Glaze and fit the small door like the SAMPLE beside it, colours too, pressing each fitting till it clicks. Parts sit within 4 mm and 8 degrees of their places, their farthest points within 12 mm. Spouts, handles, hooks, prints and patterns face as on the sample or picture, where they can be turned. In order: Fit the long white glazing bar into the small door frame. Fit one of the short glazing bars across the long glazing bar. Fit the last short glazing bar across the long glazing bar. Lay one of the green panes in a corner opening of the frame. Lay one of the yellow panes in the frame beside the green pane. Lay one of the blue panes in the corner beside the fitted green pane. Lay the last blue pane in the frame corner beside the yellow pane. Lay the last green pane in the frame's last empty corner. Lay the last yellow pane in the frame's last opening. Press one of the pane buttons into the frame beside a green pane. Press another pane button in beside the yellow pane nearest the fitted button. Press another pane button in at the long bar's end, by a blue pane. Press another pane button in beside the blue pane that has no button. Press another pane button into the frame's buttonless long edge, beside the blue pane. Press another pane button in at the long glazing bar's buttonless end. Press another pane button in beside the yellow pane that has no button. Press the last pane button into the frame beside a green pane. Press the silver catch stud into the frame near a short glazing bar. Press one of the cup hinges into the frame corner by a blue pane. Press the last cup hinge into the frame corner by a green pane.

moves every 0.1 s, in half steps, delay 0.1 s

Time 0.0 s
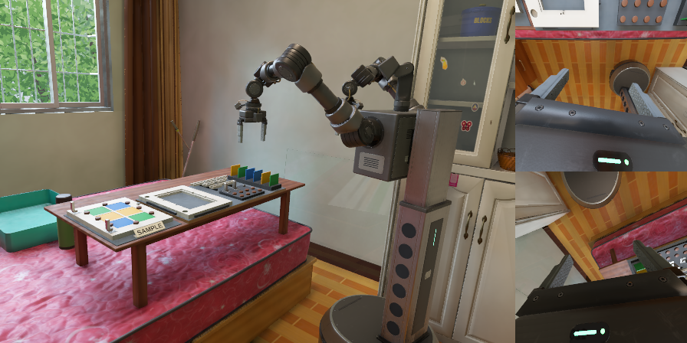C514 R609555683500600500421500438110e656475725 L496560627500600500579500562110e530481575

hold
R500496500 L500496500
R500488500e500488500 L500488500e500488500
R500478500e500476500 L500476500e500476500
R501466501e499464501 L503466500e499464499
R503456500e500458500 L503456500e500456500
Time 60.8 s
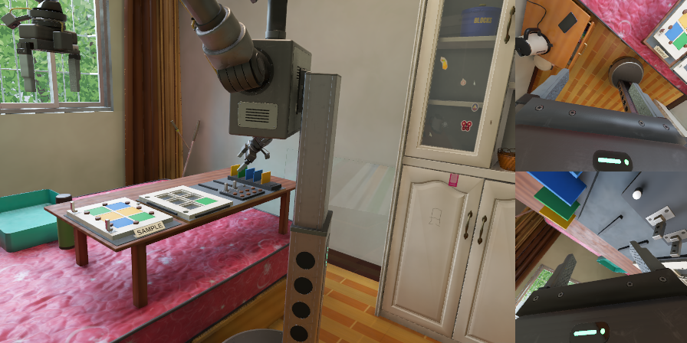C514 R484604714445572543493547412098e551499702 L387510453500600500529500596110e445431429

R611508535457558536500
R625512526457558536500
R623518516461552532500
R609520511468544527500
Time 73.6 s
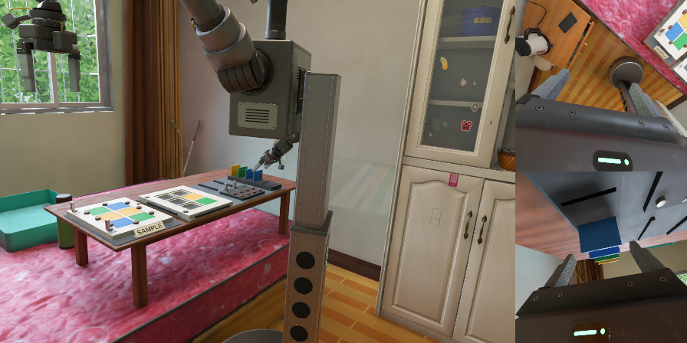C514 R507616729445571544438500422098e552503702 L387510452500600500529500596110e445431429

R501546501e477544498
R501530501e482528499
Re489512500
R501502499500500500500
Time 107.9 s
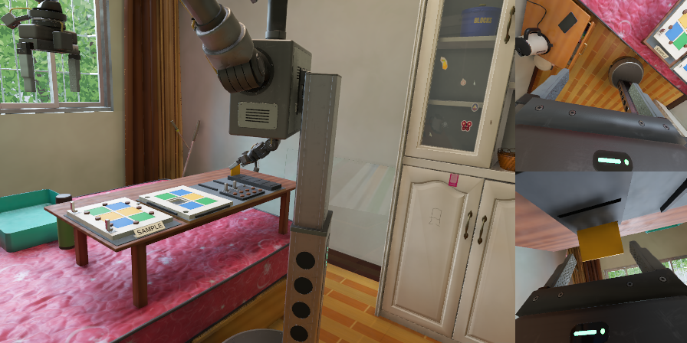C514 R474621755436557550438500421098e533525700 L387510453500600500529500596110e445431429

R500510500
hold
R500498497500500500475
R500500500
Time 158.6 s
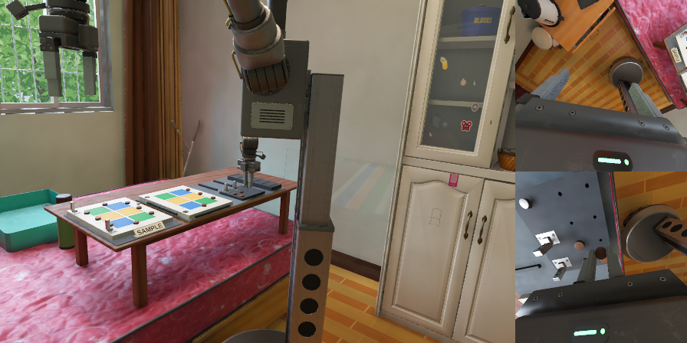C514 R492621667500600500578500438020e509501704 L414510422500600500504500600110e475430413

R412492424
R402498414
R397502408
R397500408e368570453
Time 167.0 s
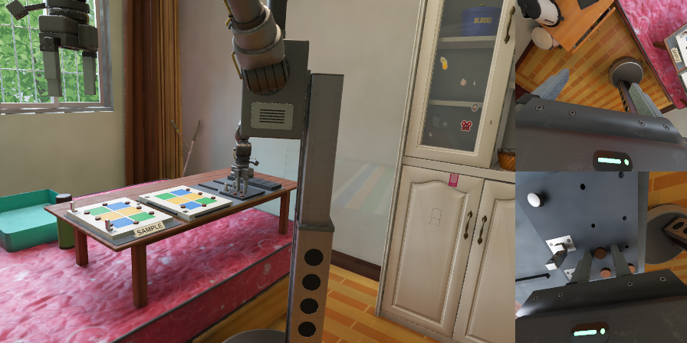C514 R486633677500600500578500438025e504508703 L414510422500600500504500600110e475430413

hold
hold
hold
R500478500
R500454500
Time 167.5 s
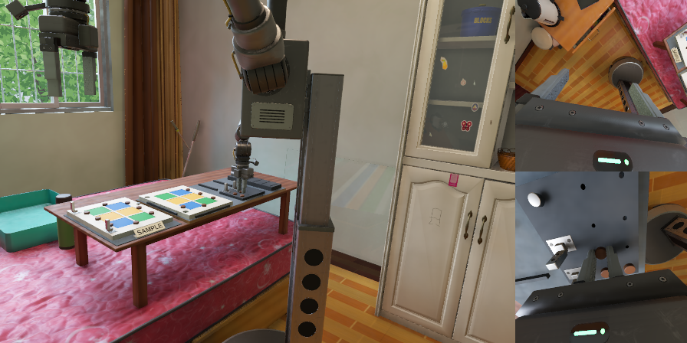C514 R486633677500600500578500438020e505507703 L414510422500600500504500600110e475431413

R496426499
R487412496
R462428494
R429456490
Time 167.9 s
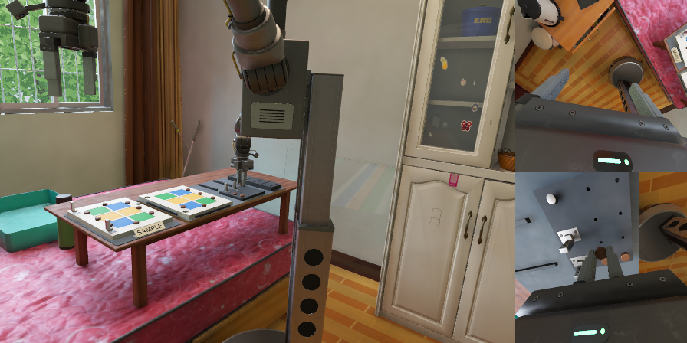C514 R484618677500600500578501438020e511498704 L414510422500600500504500600110e475430413

R394482483
R370496480e415546490
R357502476e396548483
R355500477e388542475
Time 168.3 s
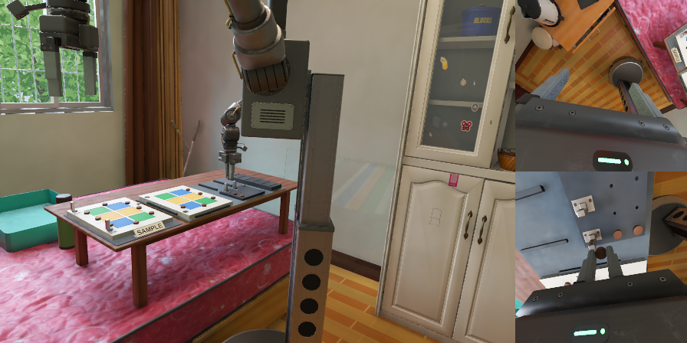C514 R463615674500600500578500438020e496505703 L414510422500600500504500600110e475430413

R361500477
R361498477
R360498475
R361500477
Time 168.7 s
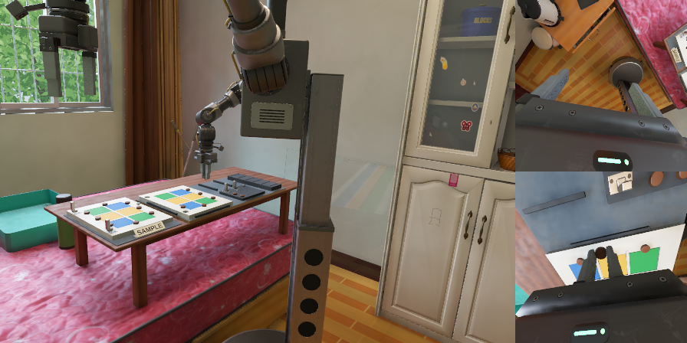C514 R435615669500600500578500438020e475512695 L414510422500600500504500600110e475430413

R361500477
R365502478
R388514481
R418530484
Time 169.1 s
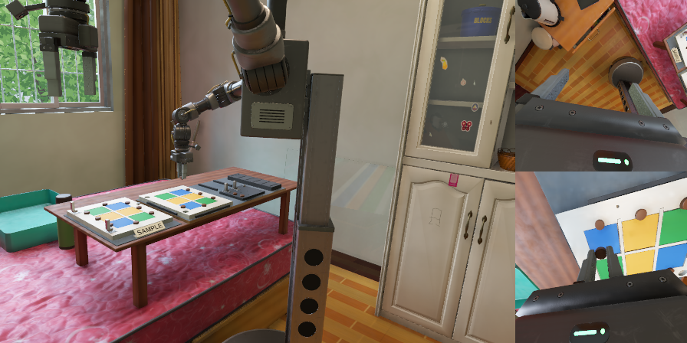C514 R411615665500600500578500438020e459516686 L414510422500600500504500600110e475430413

R456546494e457524455
R483552500
R497536503
hold
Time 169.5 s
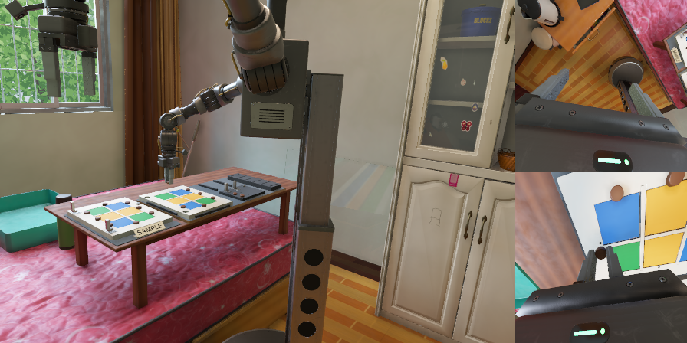C514 R399624663500600500578500438020e449522676 L414510422500600500504500600110e475430413

hold
R501500499
hold
hold
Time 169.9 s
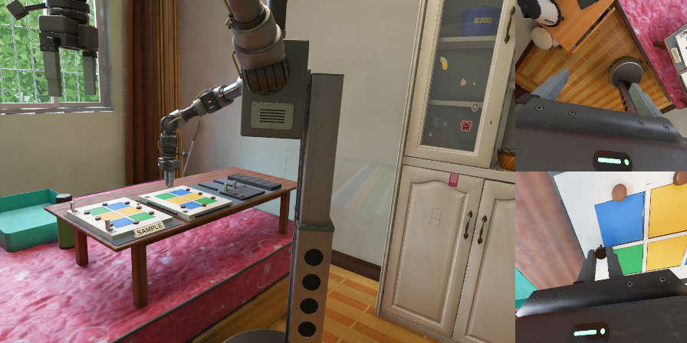C514 R399625663500600500578500438020e449522676 L414510422500600500504500600110e475430413

hold
hold
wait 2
R500508500
R499518501
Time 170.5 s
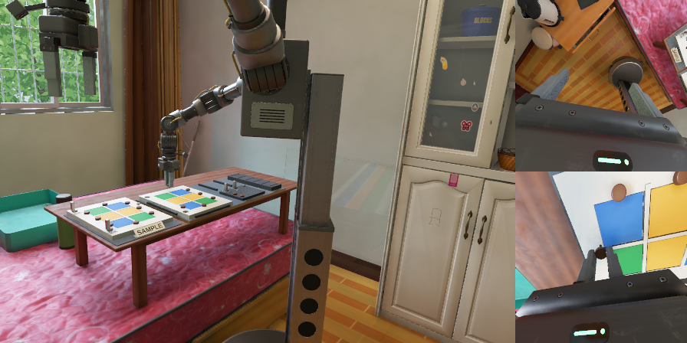C514 R399625663500600500578500438020e449522676 L414510422500600500504500600110e475430413

R500524500
R499522501
R500518500
R500514500
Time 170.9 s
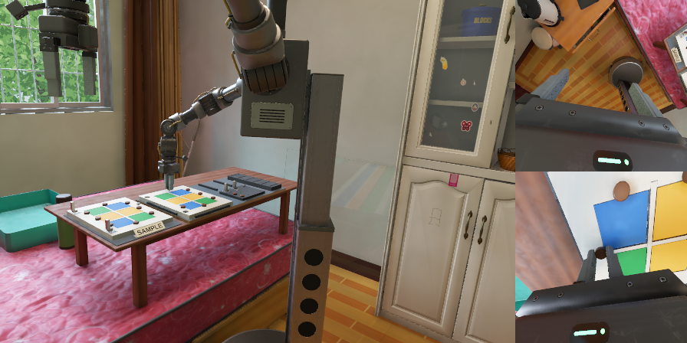C514 R399630663500600500578500438020e448525673 L414510422500600500504500600110e475430413

hold
hold
R500500500
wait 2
R500506500
R500512500
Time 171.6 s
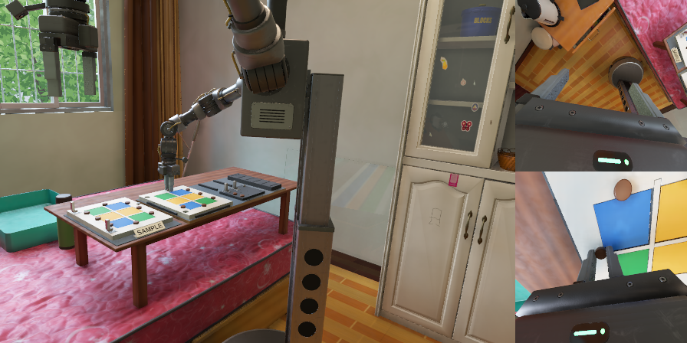C514 R399631663500600500578500438020e448526673 L414510422500600500504500600110e475430413

R500516500
R500516500
hold
hold
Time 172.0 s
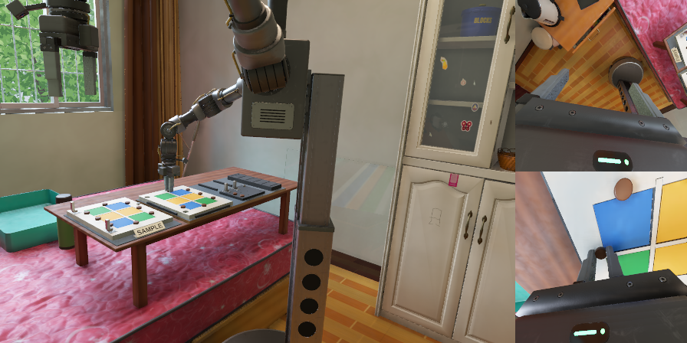C514 R399632663499600500578501438020e447526672 L414510421500600500504500600110e475430413

hold
hold
hold
R500508500499500499512
R500502500
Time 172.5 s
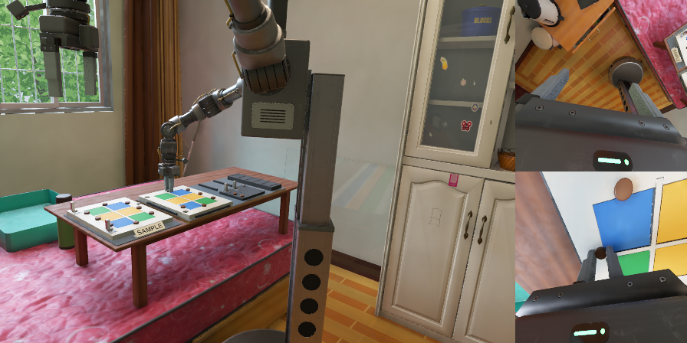C514 R399632663500600500578501438020e447526672 L414510422500600500504500600110e475430413

R499498501
hold
hold
hold
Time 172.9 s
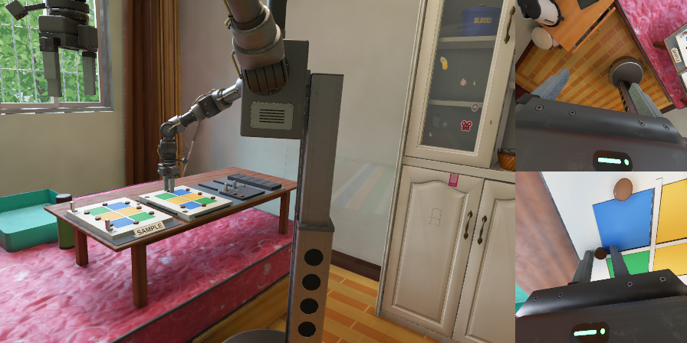C514 R399632663500600500578500438032e447526672 L414510422500600500504500600110e475430413

hold
hold
hold
R500478500
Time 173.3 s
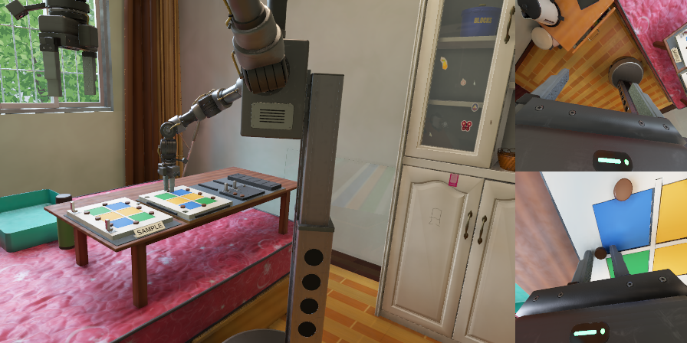C514 R399632663500600500578500438032e447526672 L414510422500600500504500600110e475430413

R504458499
R521450498
R548462499500500500504
R586476500
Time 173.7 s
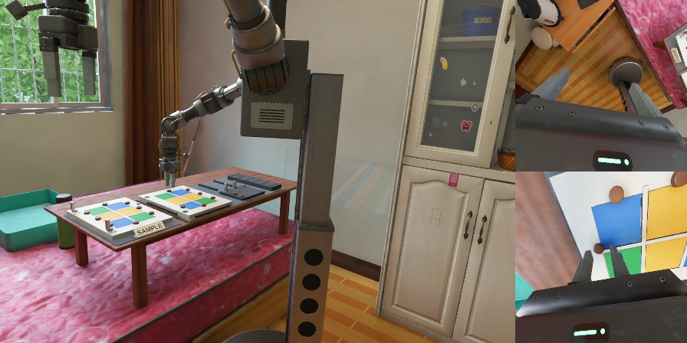C514 R403624663500600500578500438032e452521679 L414510422500600500504500600110e475430413

R620492499e580480567
R641500498
R646500496
R647500495
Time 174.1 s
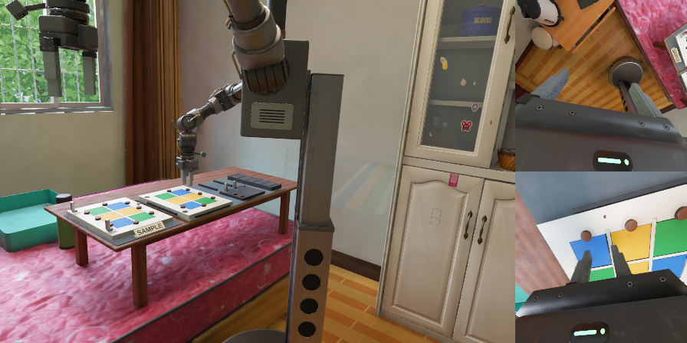C514 R428623663500600500578500438036e469518691 L414510422500600500504500600110e475431413

R647500495
R643500496
R646500496
R646500496
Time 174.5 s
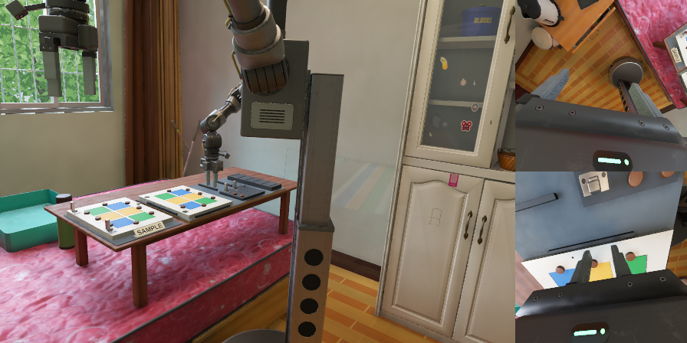C514 R457623662500600500578500438036e488514699 L414510422500600500504500600110e475431413

R646502496
R633502498
R610506498
R571520499
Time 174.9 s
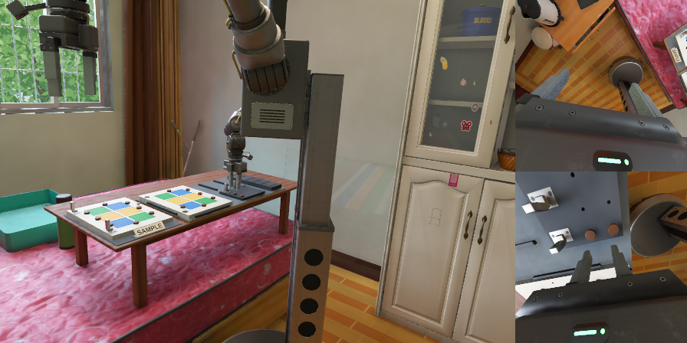C514 R483623661500600500578500438036e502508703 L414510422500600500504500600110e475431413

R537532499
R510528498
hold
R500502500
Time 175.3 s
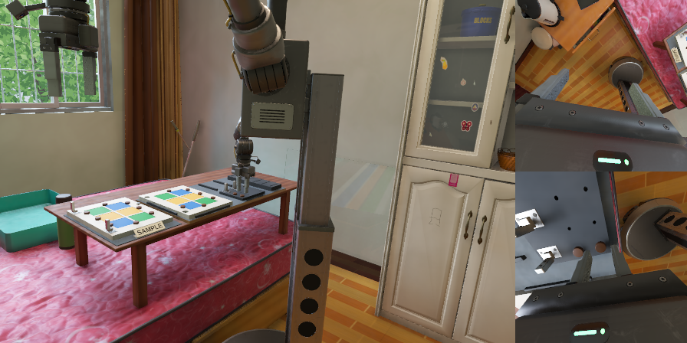C514 R488628661500600500578500438036e503510702 L413510422500600500504500600110e475431413

hold
hold
R500510500
R499522501e489512497
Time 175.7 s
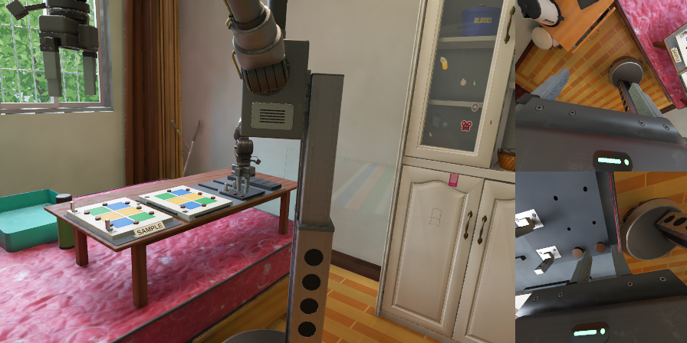C514 R488628661500600500578500438036e503511702 L414510422500600500504500600110e475431413

R500528503e482518493
R499526501e483516495
Re494510497
hold
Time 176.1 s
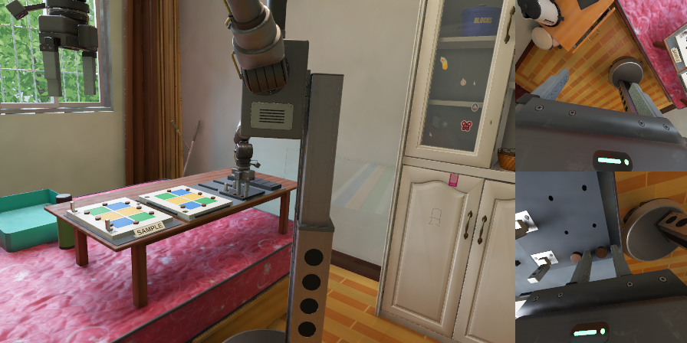C514 R488633661500600500578500438036e500514701 L414510422500600500504500600110e475431413

R500500500
R500500500500500500464
hold
hold
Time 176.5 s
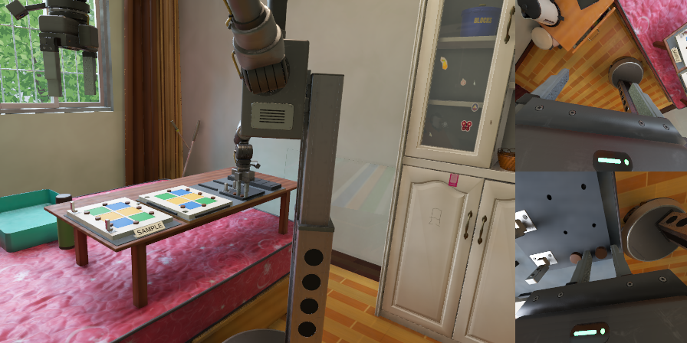C514 R488633661500600500578500438026e500514701 L414510422500600500504500600110e475431413

hold
hold
hold
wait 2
R500482500
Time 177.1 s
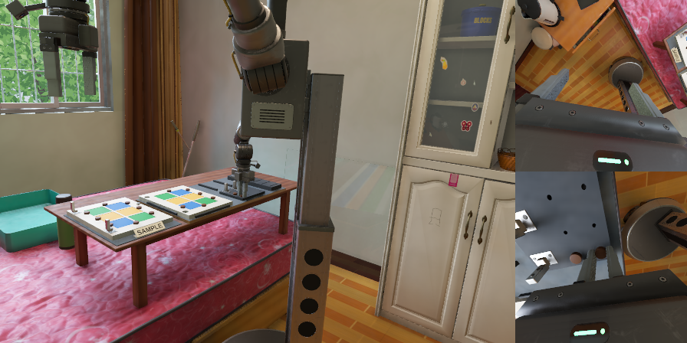C514 R488633661500600500578500438020e500514701 L414510422500600500504500600110e475430413

R500460500
R494440497
R486436492
R459450479
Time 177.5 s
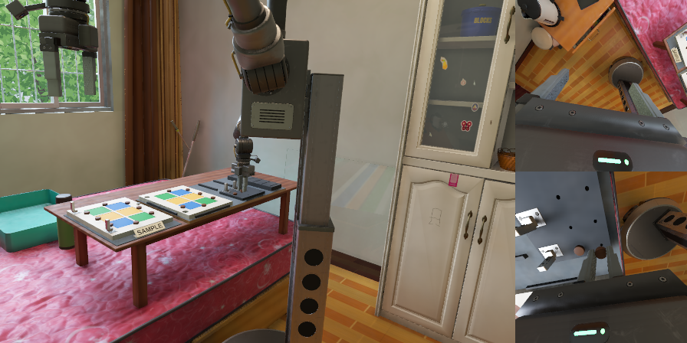C514 R487623660500600500578500438020e503507703 L414510422500600500504500600110e475430413

R430472466
R402490452
R384498444
R379500441e383550460
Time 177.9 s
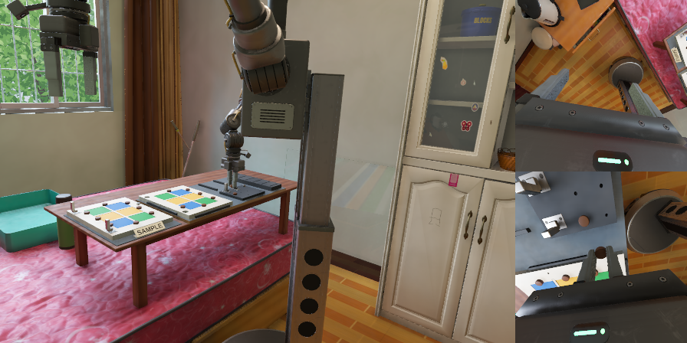C514 R469619652500600499578500438020e491514700 L414510422500600500504500600110e475431413

R382500441e382540452
R380498440
R383500440
R382500441
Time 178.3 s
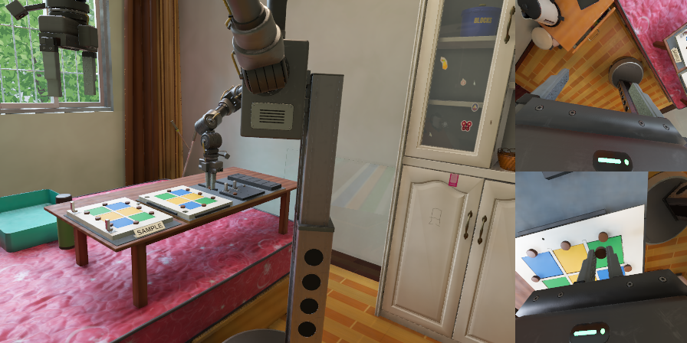C514 R446619640500600500578500438020e468521690 L414510422500600500504500600110e475431413

R382500441
R379500441
R384500441e412506426
R399502449
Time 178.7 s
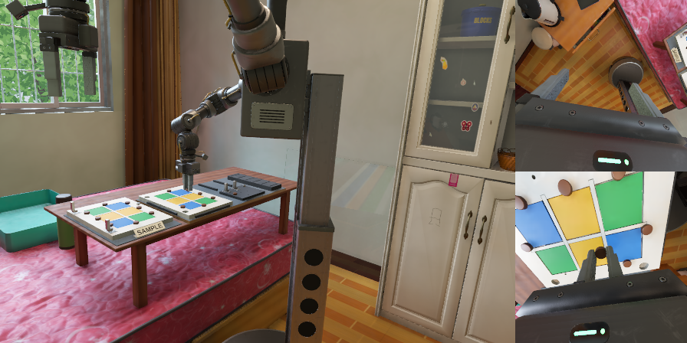C514 R425619630501600500578499438020e454524680 L414510422500600500504500600110e475431413

R417506459
R447520474
R476532488
R494526497
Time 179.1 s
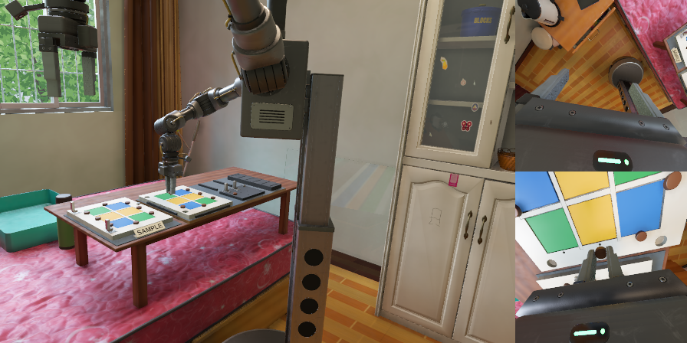C514 R410623623501600500578500438020e442526666 L413510422500600500504500600110e475431413

hold
hold
hold
hold
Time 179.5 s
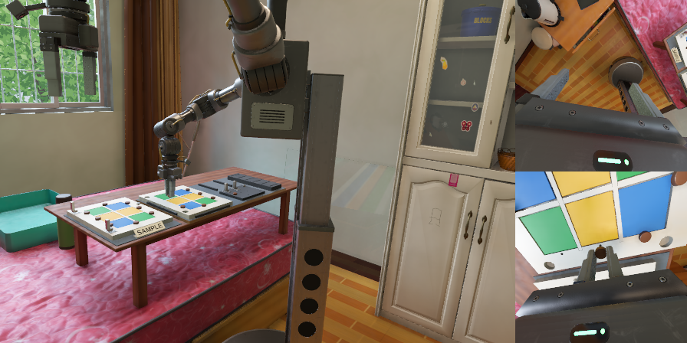C514 R410624623500600500578500438020e442527666 L414510422500600500504500600110e475431413

hold
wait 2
R499510501
R499520501
R499524501
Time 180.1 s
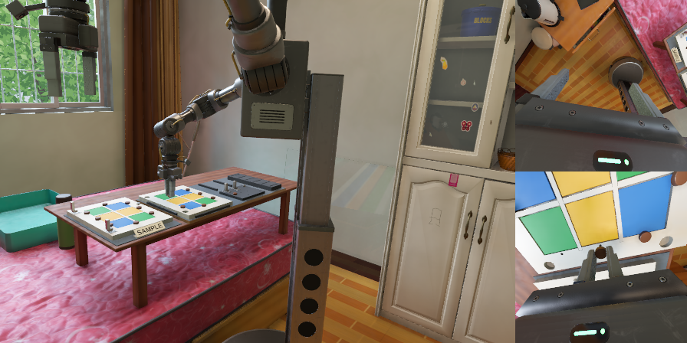C514 R410625623500600500578500438020e442528666 L414510422500600500504500600110e475431413

R499522501
R499518501
R500514500
R499508499
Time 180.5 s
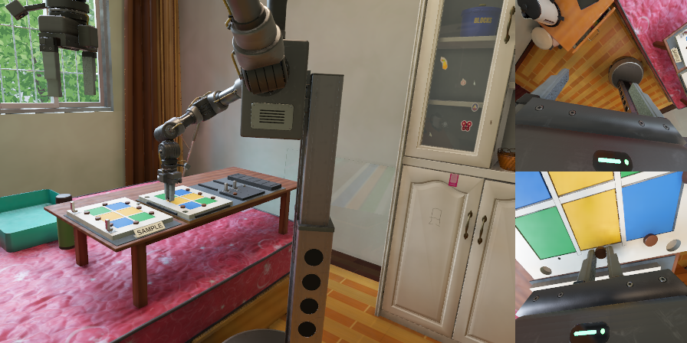C514 R409629623500600500578500438020e442530664 L414510422500600500504500600110e475431413

hold
hold
hold
R501506501
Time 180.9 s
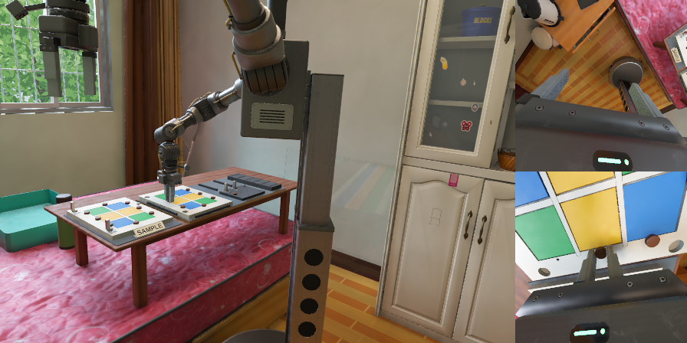C514 R409630623500600500578500438020e442531664 L414510422500600500504500600110e475431413

R501512501
R500516500
R500516500
hold
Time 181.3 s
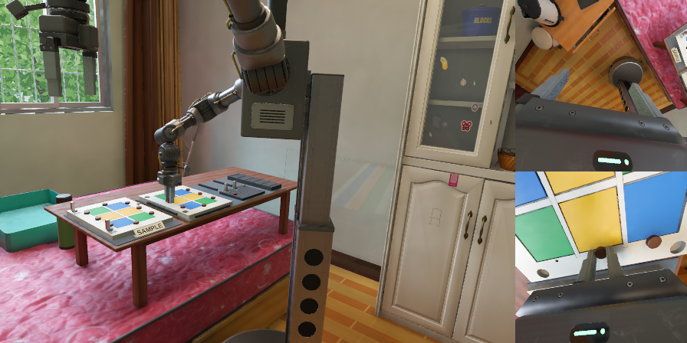C514 R409631623500600500578500438020e442531664 L414510422500600500504500600110e475431413

R501516501
hold
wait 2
R501508501500500500513
R501502501
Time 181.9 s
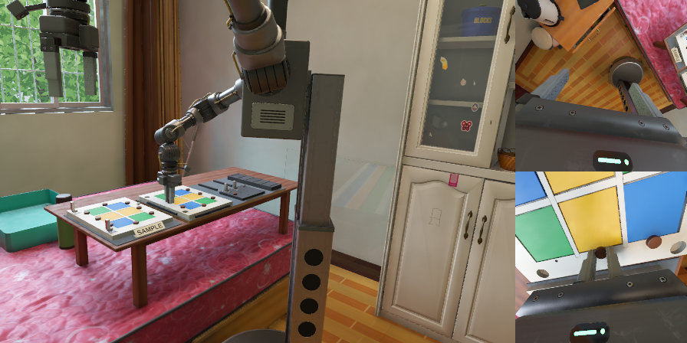C514 R409632623500600500578500438019e443532664 L414510422500600500504500600110e475431413

R501500501
hold
hold
hold
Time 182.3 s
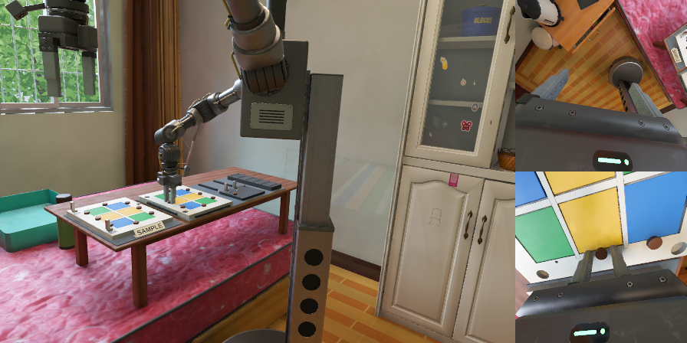C514 R409632623500600500578500438032e443532664 L413510422500600500504500600110e475431413

hold
hold
hold
hold
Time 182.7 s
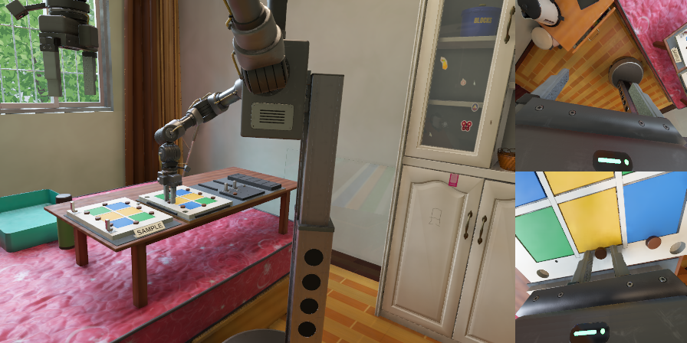C514 R410632623500600500578500438032e443531664 L414510422500600500504500600110e475431413

R500480500
R503460500
R514452508
R534462522500500500503
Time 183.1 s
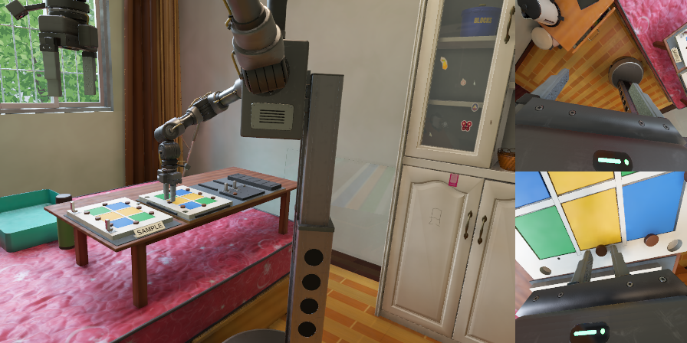C514 R410627623500600500578500438032e443528666 L414510422500600500504500600110e475431413

R564476546e542476557
R593490562
R610498573
R614502574
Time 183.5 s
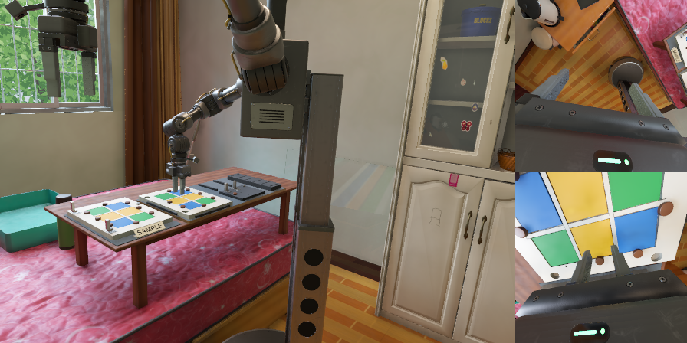C514 R424622632500600500578500438035e455524680 L413510422500600500504500600110e475431413

R616502576
R619500576
R614500574
R616500576
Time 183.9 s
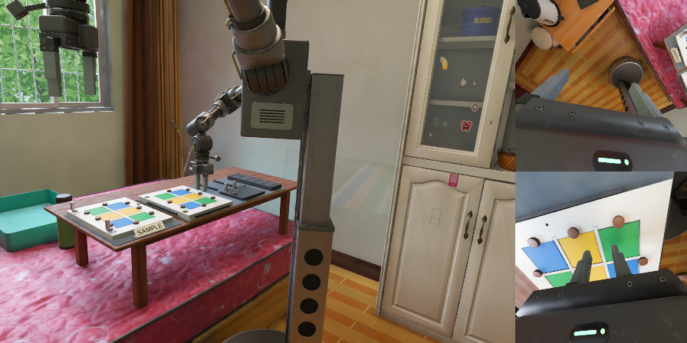C514 R447623647500600500578500438035e476520694 L414510422500600500504500600110e475431413

R614500574
R614500574
R600502566
R583508555
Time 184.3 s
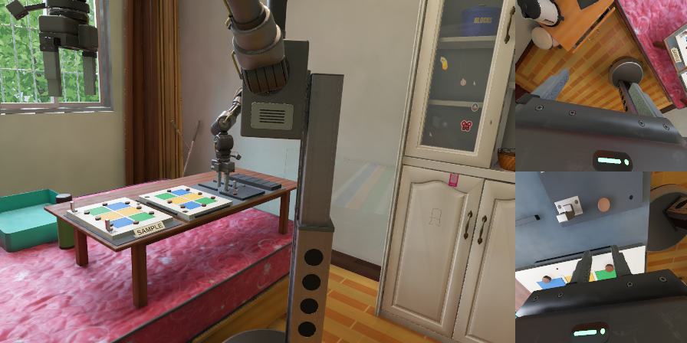C514 R469623662500600500578500438035e497510702 L414510422500600500504500600110e475431413

R553520534
R526530517
R507526504
R501512501
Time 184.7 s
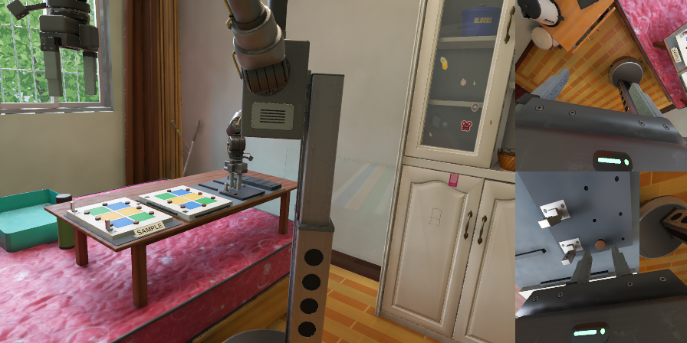C514 R479626668500600500578500438035e502508703 L414510422500600500504500600110e475431413

hold
hold
hold
R499512501
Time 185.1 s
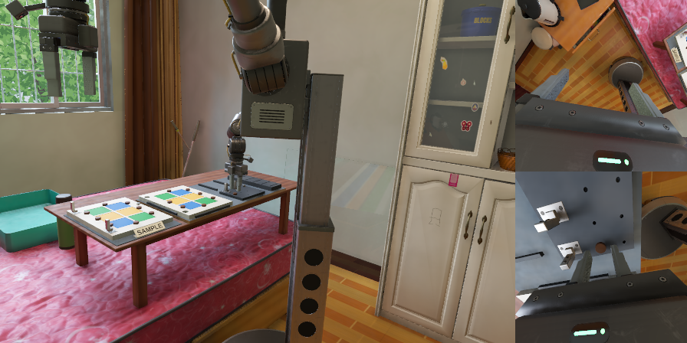C514 R479628668500600500578500438035e502509702 L414510422500600500504500600110e475431413

R499522501
R499528501
R500526500e483516495
R500516500
